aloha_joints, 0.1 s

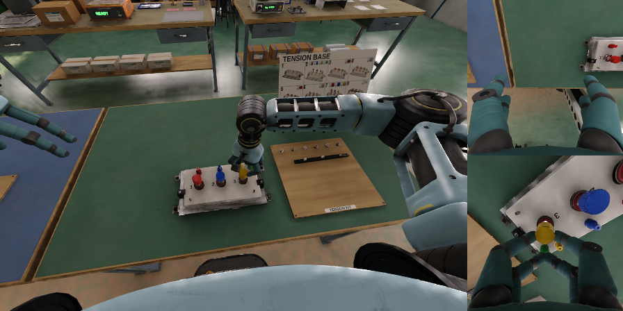R joints 87 36 -97 112 -95 84 -160, 408 -88 95, 0 -1 -100, 56 83 -1, 19, tips 18 -17 130, 19 18 131, -19 5 126, -19 -5 126. L joints 109 80 -80 113 -75 115 -54, 379 362 310, 0 0 -100, 0 -100 0, 112, tips 19 66 131, 19 -66 131, -19 -66 131, -19 66 131. Torso joints 688. Base. Camera 126 -9 570, 57 -8 -82, -13 -99 0
[1.897, 1.394, -1.391, 1.967, -1.307, 2.005, -0.935, 1.00, 0.019, 0.066, 0.131, 0.019, -0.066, 0.131, -0.019, -0.066, 0.131, -0.019, 0.066, 0.131, 1.526, 0.630, -1.686, 1.959, -1.660, 1.458, -2.785, 0.17, 0.018, -0.017, 0.130, 0.019, 0.018, 0.131, -0.019, 0.005, 0.126, -0.019, -0.005, 0.126, 0.688, 0.000, 0.000, 0.000]

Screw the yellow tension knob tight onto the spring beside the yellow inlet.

[1.897, 1.398, -1.391, 1.970, -1.307, 2.005, -0.935, 1.00, 0.019, 0.066, 0.131, 0.019, -0.066, 0.131, -0.019, -0.066, 0.131, -0.019, 0.066, 0.131, 1.530, 0.641, -1.690, 1.973, -1.657, 1.448, -2.687, 0.04, 0.018, 0.010, 0.115, 0.019, -0.022, 0.104, -0.019, -0.022, 0.106, -0.019, 0.021, 0.107, 0.688, 0.000, 0.000, 0.000]
